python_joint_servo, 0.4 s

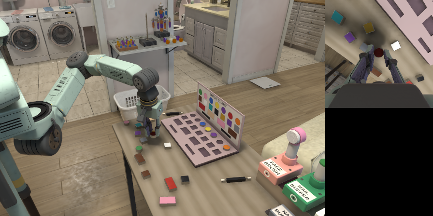R joints -48 109 75 123 73 95 72, 611 -99 916, 11 8 -99, 51 -86 -1, 26. Torso joints 587. Base. Camera 202 -755 1492, 49 70 -52, 81 -59 -3
arm.servo_j([-0.833, 1.903, 1.300, 2.144, 1.276, 1.659, 1.250])
arm.gripper.move(0.026)
torso.move(0.587)
base.move(0.000, 0.000, 0.000)

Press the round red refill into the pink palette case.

arm.servo_j([-0.619, 1.878, 1.388, 1.880, 1.365, 1.649, 1.542])
arm.gripper.move(0.014)
